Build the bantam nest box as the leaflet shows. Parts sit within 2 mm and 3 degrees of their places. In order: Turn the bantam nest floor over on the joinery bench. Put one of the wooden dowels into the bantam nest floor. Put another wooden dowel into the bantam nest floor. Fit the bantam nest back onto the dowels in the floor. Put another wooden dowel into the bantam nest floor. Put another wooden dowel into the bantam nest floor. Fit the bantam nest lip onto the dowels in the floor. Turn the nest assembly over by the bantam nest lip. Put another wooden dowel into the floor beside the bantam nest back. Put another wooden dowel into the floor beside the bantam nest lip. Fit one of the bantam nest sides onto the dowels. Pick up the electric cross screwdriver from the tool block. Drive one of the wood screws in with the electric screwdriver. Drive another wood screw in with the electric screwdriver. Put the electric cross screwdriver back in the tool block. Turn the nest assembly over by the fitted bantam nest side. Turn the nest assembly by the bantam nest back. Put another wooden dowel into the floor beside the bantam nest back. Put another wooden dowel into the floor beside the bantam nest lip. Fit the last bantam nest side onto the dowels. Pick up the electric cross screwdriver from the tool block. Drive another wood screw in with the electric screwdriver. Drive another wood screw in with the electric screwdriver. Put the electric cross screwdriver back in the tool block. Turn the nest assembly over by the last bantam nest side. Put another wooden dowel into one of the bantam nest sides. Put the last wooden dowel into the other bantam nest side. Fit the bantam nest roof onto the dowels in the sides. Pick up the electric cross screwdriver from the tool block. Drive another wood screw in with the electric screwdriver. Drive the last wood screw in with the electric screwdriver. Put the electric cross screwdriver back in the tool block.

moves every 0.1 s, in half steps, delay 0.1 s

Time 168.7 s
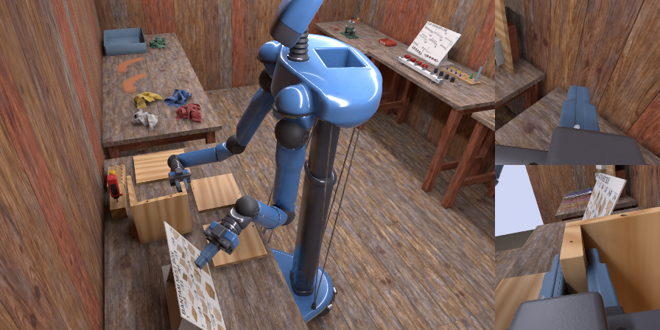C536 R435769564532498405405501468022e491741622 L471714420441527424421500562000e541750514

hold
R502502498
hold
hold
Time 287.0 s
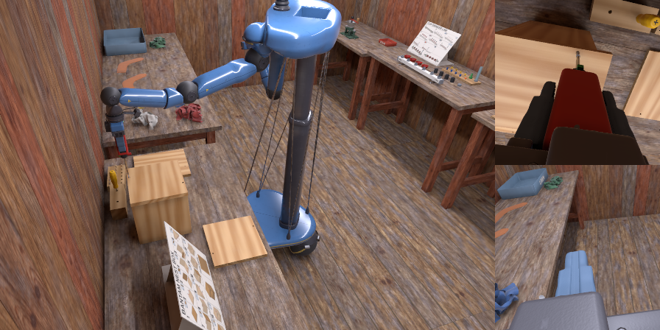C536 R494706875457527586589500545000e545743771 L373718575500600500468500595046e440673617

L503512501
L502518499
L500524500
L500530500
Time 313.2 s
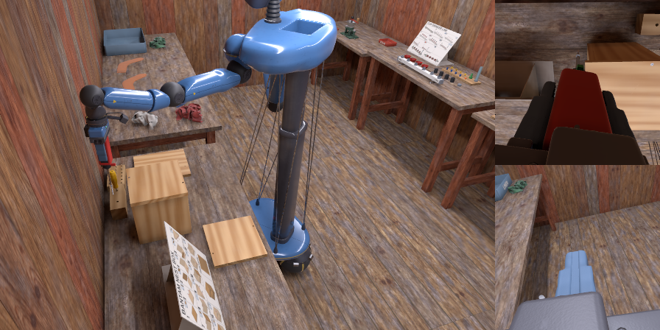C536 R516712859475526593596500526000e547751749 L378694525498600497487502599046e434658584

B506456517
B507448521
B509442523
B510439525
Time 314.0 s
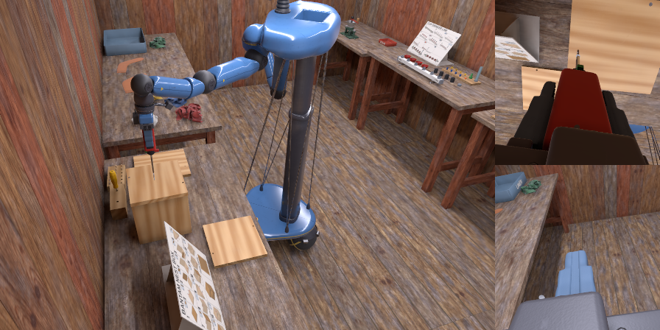C536 R508713902462527589592500539000e554751798 L417693552498600497474503596046e465658618

L500498500 B507453520
B506461516
R497496495 B504471512
B502482507
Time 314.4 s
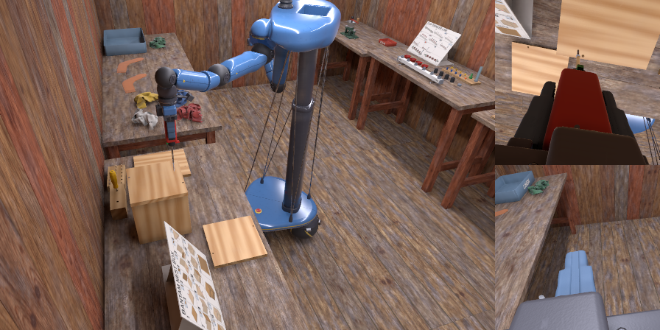C536 R503714920457527586590500544000e554751815 L432692565498600496468503595046e475658631

B501493503
hold
hold
hold
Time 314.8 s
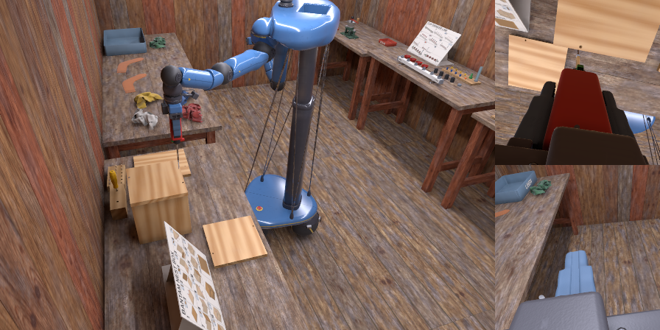C536 R502713921456527586589500545000e554751817 L434693566498600496467503595046e475658632

hold
hold
B500500500
R501490502e500490500 L501486502e500488500
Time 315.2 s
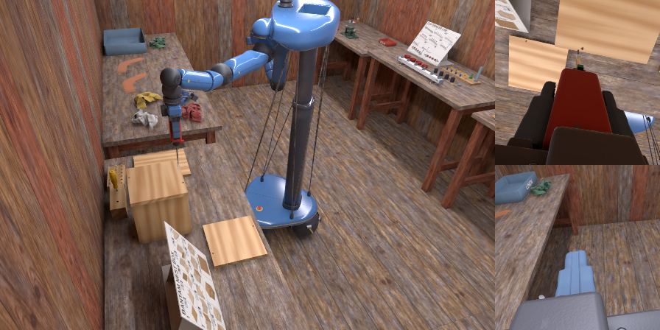C536 R502713921456527586589500545000e554751817 L434693566498600496467503595046e476658632

R501472497e500474500 L501474497e500472500
R501456497e499462503 L501460497e500458500
R502452499e498458505 L503450501e500450500
R502454503e497458504 L502446503e500448500
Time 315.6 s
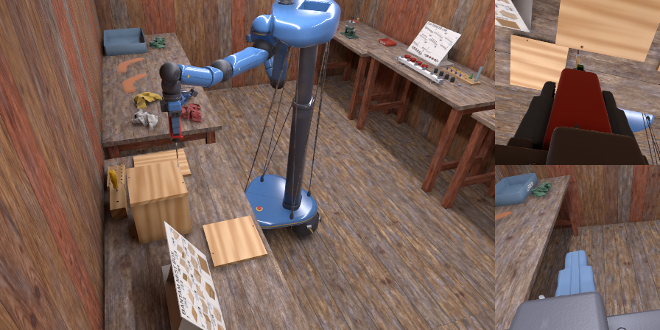C536 R501706920456526586589500545000e553743818 L433687565498600497467503595046e476650632

R501464506e501458497 L502454503e500458500
R502476504e504464491 L502470504e500474500
L501488502
hold
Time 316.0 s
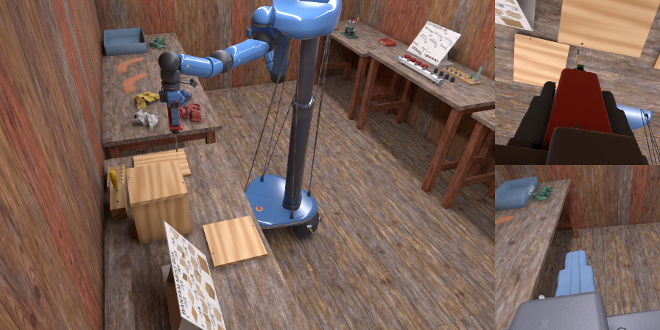C536 R502699921456527586589500545000e554736817 L434679566498600496467503595046e476644632

hold
hold
hold
L503520505
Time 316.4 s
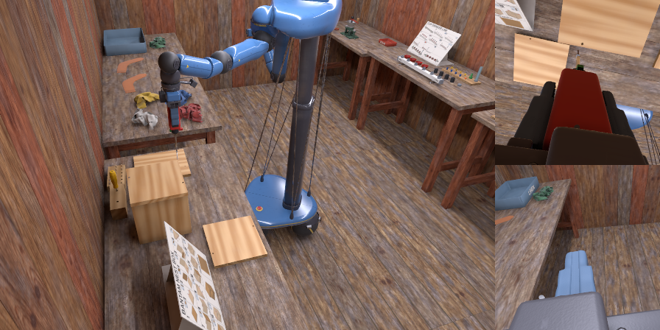C536 R502699920456527586589500545000e554736817 L433679565498600497467503595046e476644632

L506548506502500499500
L507570508503500498500
L506576506503500498500
L506578506
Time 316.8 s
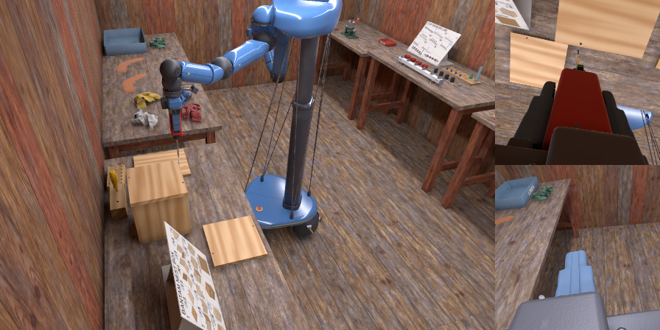C536 R502699921456527586589500545000e554736817 L434691567499600498467502595046e476657633

L507568508502500499500
L505556509502500499500
L504540507502500499500
L503520505
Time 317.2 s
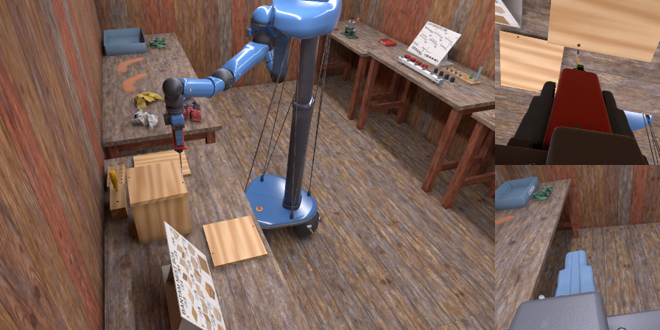C536 R502699921456527586589500545000e554736817 L435705568500600500467500595046e477665634

hold
hold
L499496498
L495496496
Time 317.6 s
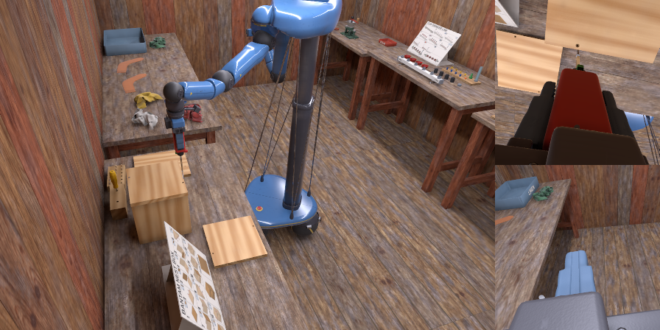C536 R502699921456527586589500545000e554736817 L435708568500600500467500595046e477667634

L496496497
hold
hold
L498496501
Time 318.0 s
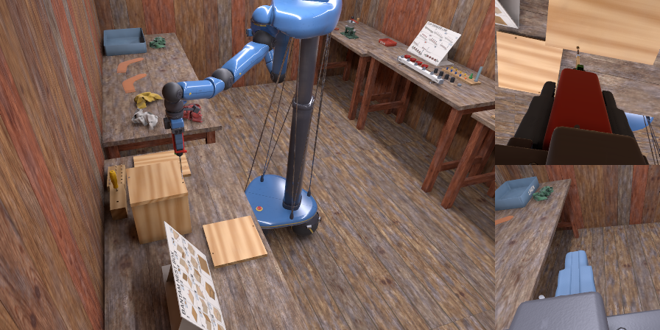C536 R502699921456527586589500545000e554736817 L435708568500600500467500595046e477665634

hold
hold
hold
L500502500
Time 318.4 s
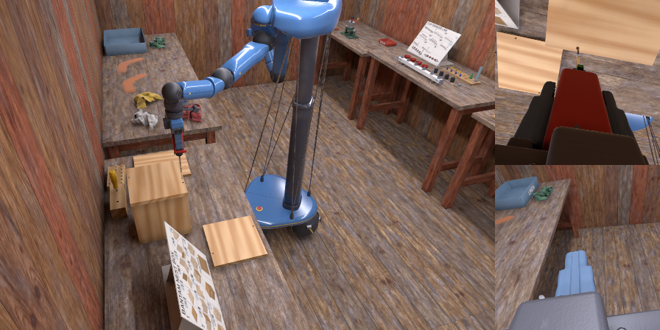C536 R502699921456527586589500545000e554736817 L434708568500600500467500595046e476664634

L500506500
L500508500
L500510500
L501510502
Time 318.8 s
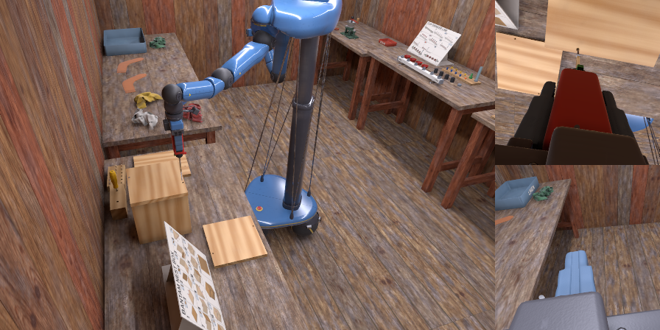C536 R502699921456527586589500545000e554736817 L434711567500600500467500595046e476664634

L503506501
L503504501
L501504502
L501506502
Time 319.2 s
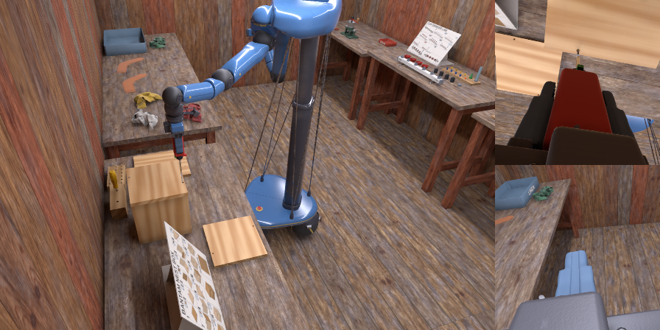C536 R502699921456527586589500545000e554736817 L434713567500600500467500595046e477666634

L500504500
L500504500
L500504500
hold
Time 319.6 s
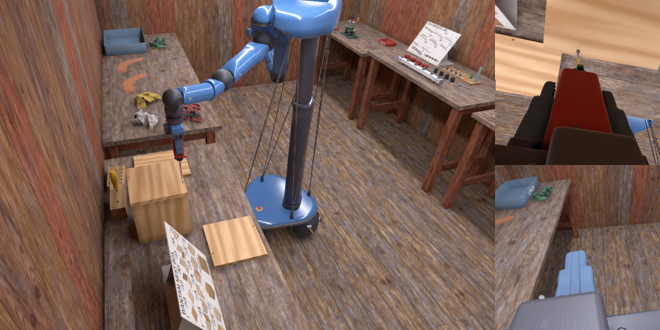C536 R502699921456527586589500545000e554736817 L434715567500600500467500595046e477666634

hold
hold
hold
hold
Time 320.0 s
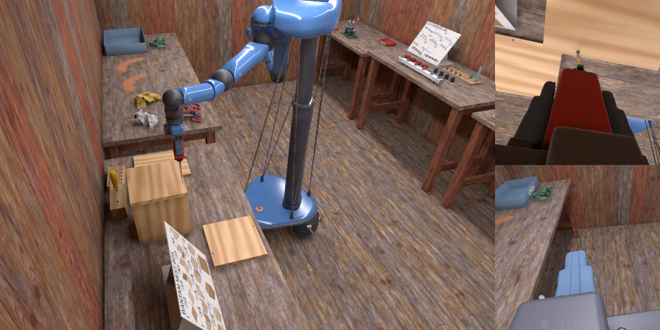C536 R502699921456527586589500545000e554736817 L434715567500600500467500595046e477666634

L501500502
L501506502
L501510502
L501510502
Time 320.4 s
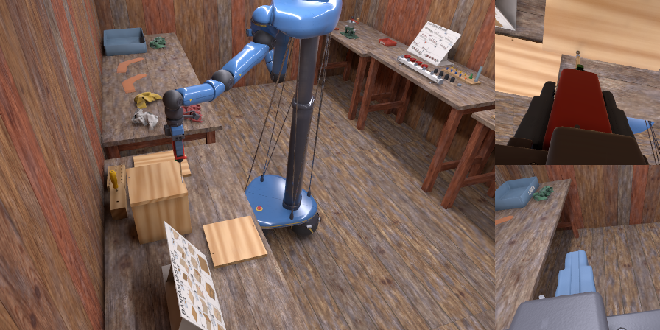C536 R502699921456527586589500545000e554736817 L434717567500600500467500595046e477667635

L500510500
L500510500
L501512502
L500518500
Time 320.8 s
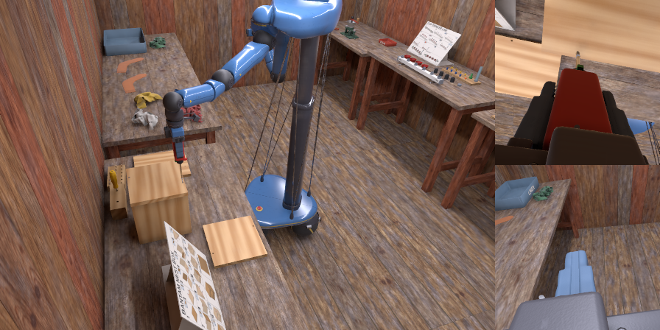C536 R502699921456527586589500545000e554736817 L434718568500600500467500595046e477667635

L500524500
L499530498
L499536498
L499540498502502499500
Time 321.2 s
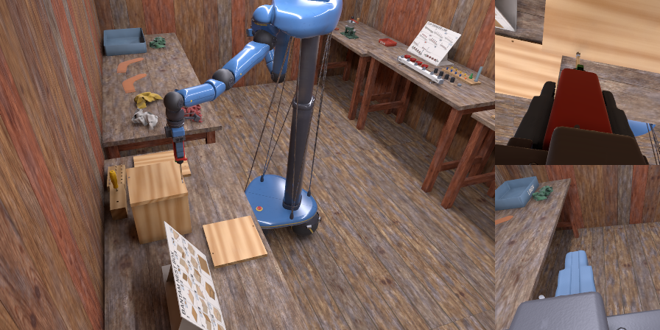C536 R502699922456527586589500545000e554736817 L434718568500600499467501594046e477666634

L499542498
L498544497
L498544497
L496546497
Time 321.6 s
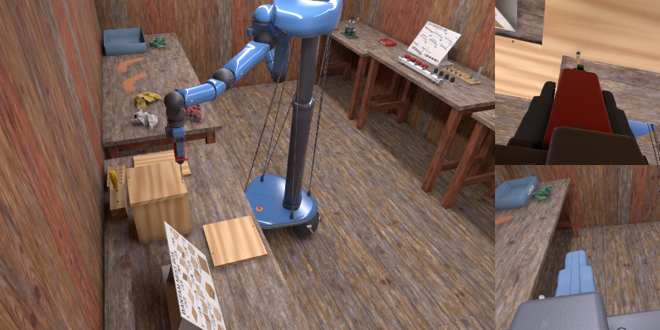C536 R503700922456527586589500545000e554736817 L435718568500600498468501595046e477667635

L496546497
L498548497
hold
hold
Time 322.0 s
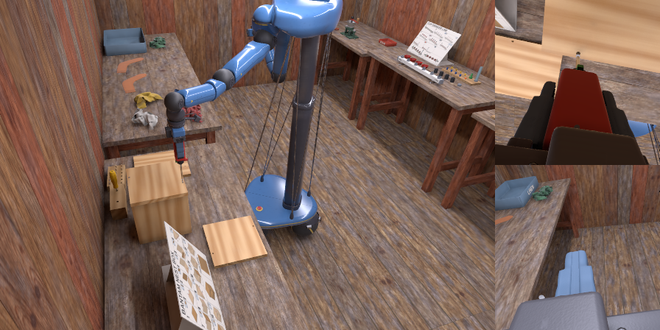C536 R503700922456527586589500545000e554736817 L435719568500600498467501595046e477667635

L495548496
hold
L496548497
hold
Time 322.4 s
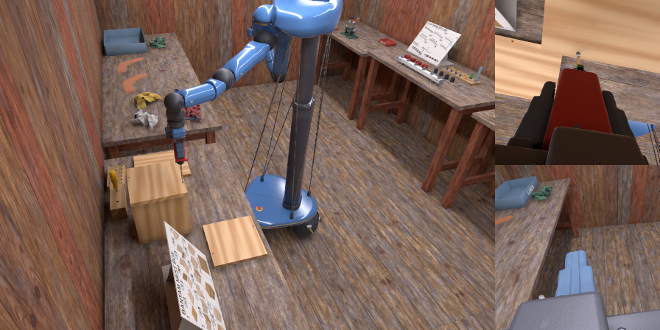C536 R503700922456527586589500545000e554736817 L435719568500600498467501594046e477666635

L497548495
hold
L498548497
hold
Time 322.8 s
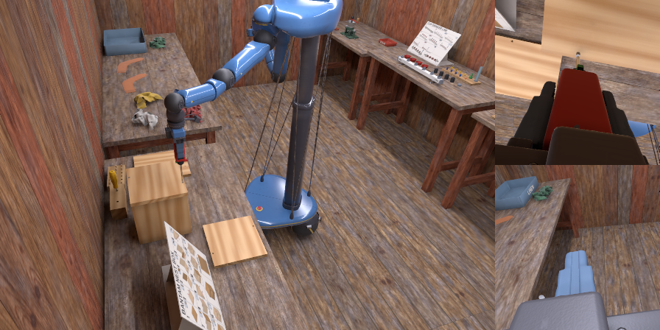C536 R503700922456527586589500545000e554736817 L435720568500600499467501594046e477667635

L495548496
L495548496
hold
L498548497
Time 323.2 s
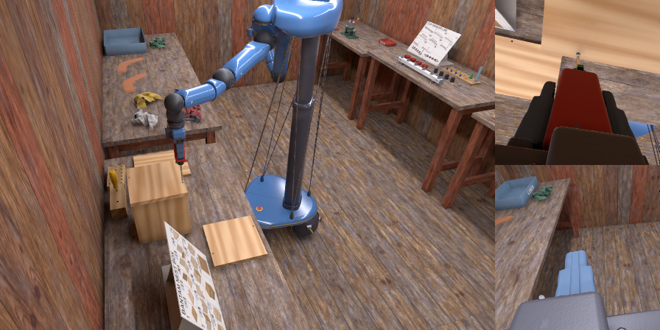C536 R503699922456527586589500545000e554736817 L435720568500600499467501594046e477666635

L497548495
L497550495
hold
hold
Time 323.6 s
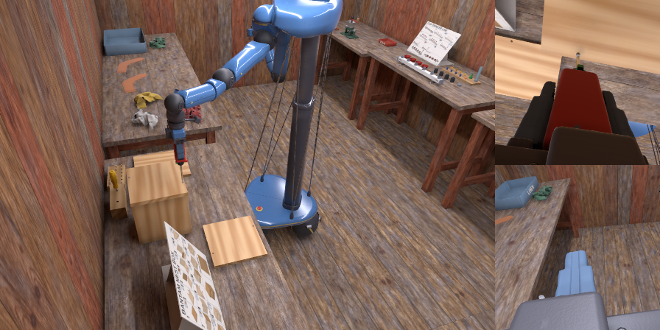C536 R503700922456527586589500545000e554736817 L435720568500600499467501594046e477666634

hold
R491494489 L495548496
L496550497
hold
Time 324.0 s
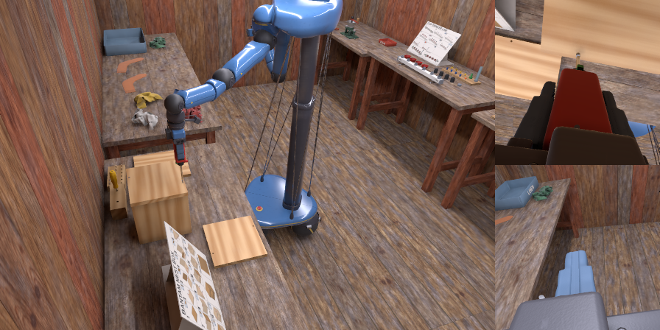C536 R503699922456527586589500545000e554736817 L435721568500600499467501594046e477667635

hold
hold
L497550495
hold
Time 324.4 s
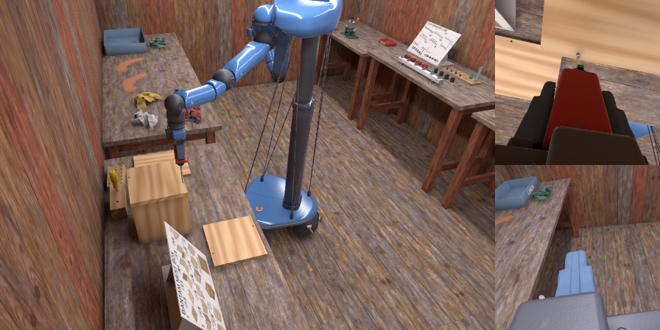C536 R503699922456527586589500545000e554736817 L435721568500600499467501594046e477667635

hold
L495550496
hold
L496550497
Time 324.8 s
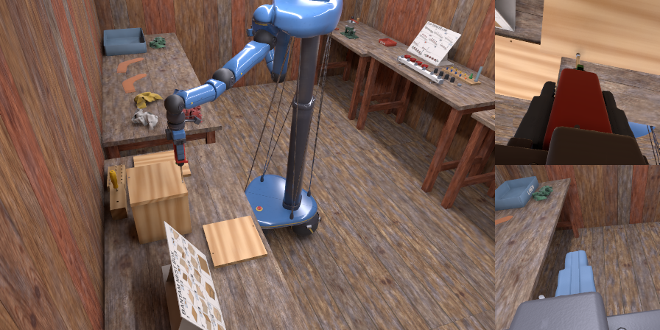C536 R503699922456527586589500545000e554736817 L435721568500600499467501594046e477666634

hold
hold
hold
hold
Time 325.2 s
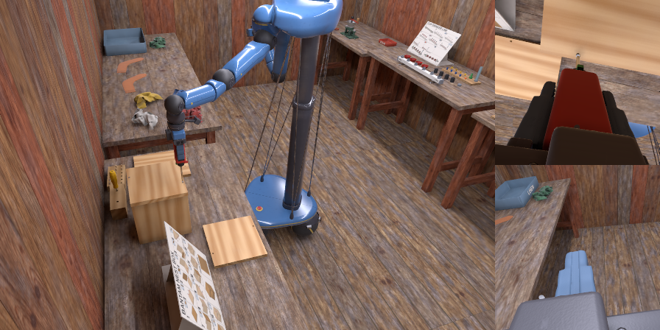C536 R503699922456527586589500545000e554736817 L435722568500600499467501594046e477667635

hold
hold
L497548495
hold
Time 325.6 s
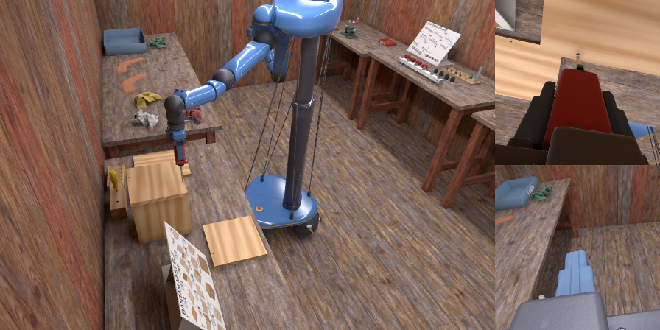C536 R503699922456527586589500545000e554736817 L435722568500600499467501594046e477666635

L498548497
L496550497
hold
hold
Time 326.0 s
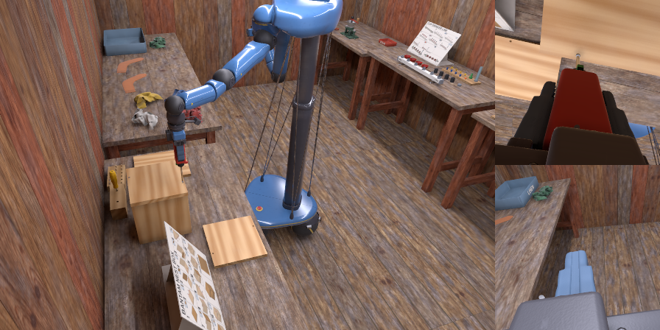C536 R503699922456527586589500545000e554736817 L435722568500600499466501594046e477667635

hold
L497550495
hold
hold
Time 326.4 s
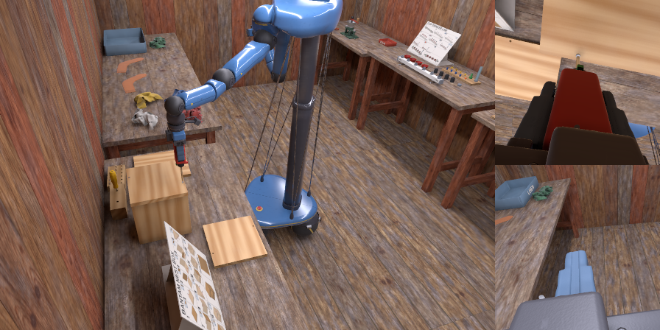C536 R503699922456527586589500545000e554736817 L435723568500600499466501594046e477666634

L496550497
hold
hold
L497550495
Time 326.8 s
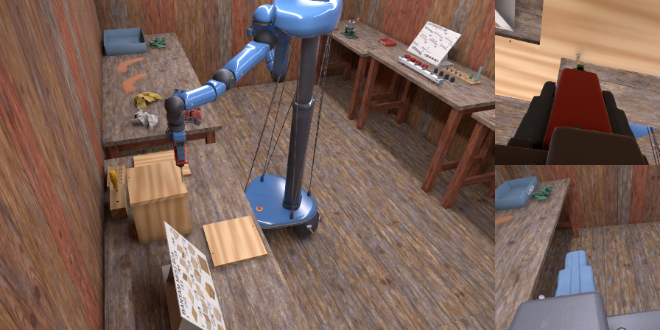C536 R503699922456527586589500545000e554736817 L435723568500600499466501594046e477667635

hold
hold
L496550497
hold
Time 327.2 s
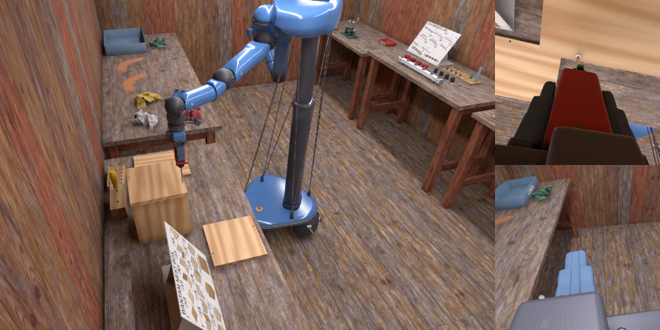C536 R503699922456527586589500545000e554736817 L435723568500600499466501594046e477667635

hold
L497550495
hold
hold
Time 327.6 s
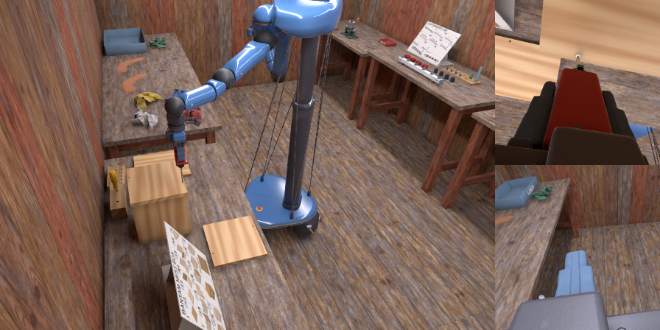C536 R503699922456527586589500545000e554736817 L435723568500600499466501594046e477666634

hold
L494530494501504502500
L493510492499504503500
L491482491497504502500
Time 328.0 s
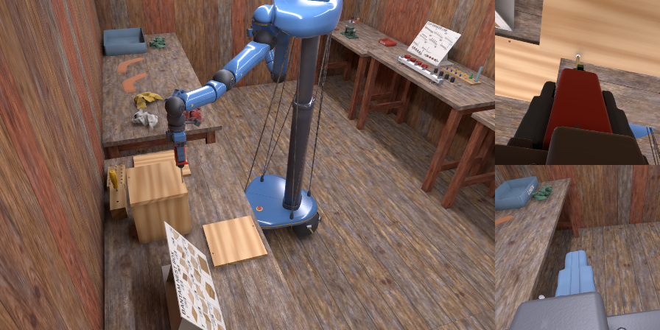C536 R502699921456527586589500545000e554737817 L435723568500600499466500594046e477669635

L490450490493504504500
L486422483487502509500
L490420483489500509500
L489428481489500509500
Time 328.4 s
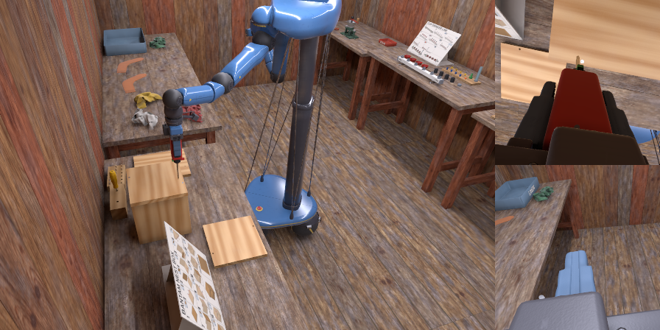C536 R501698920456527586589500545000e554736817 L432711564496600493468505595046e477667634

L489446481490500508500
L492474486493500504500
hold
L497500499
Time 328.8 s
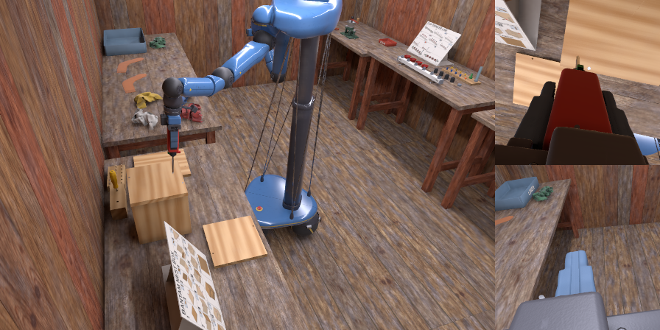C536 R502699921456527586589500545000e554736817 L430704561492599488468509594046e476664634

hold
hold
B500503499
B499509496
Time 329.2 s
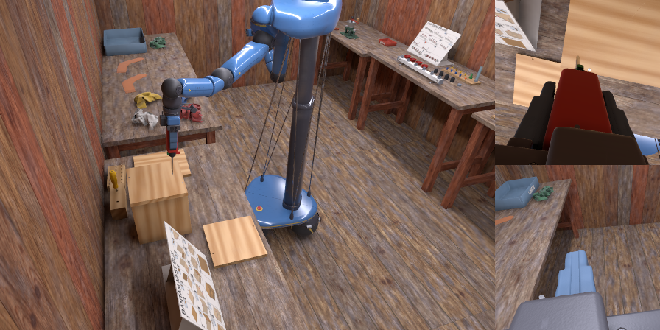C536 R501699921456527586589500545000e554736817 L430704561492599488468509594046e476664634

B498516493
B497522491
L500506491 B497528489
B496534487
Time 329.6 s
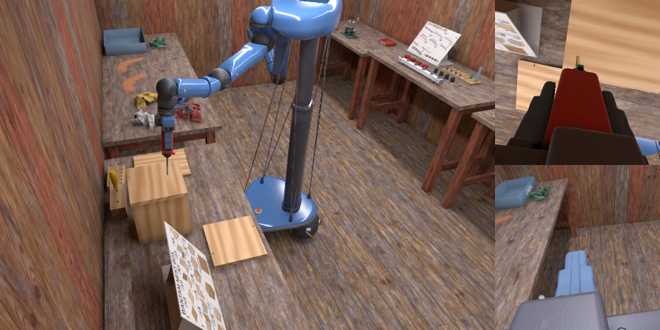C536 R505699913459527587590500543000e554736808 L423703556492599488470509595046e471664627

B496538485
B496540483
B496542482
B495545482
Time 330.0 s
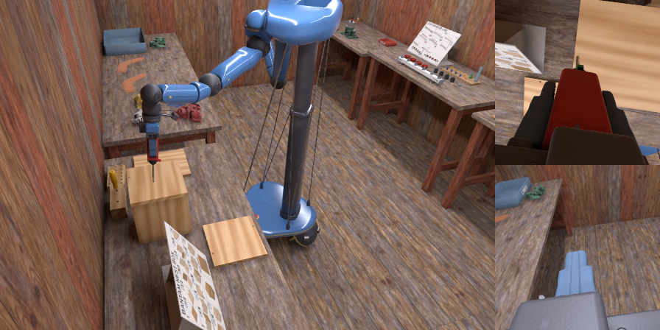C536 R509699898463527589592500538000e553736790 L409704545491599488475509596046e461664614

B495546481
B495546481
B496545482
B496543483
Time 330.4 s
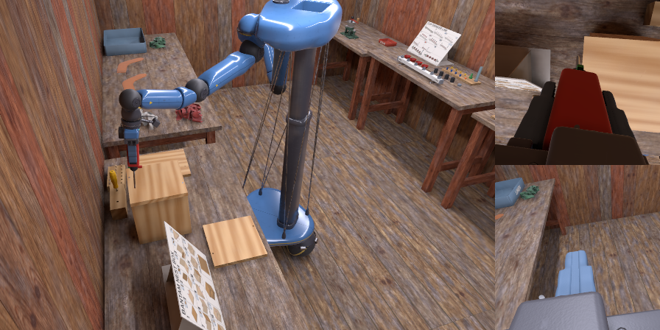C536 R513699880468526591594500533000e551736770 L393704533491599489481509598046e449664600

B496540483
B496537484
B496533486
B497527489
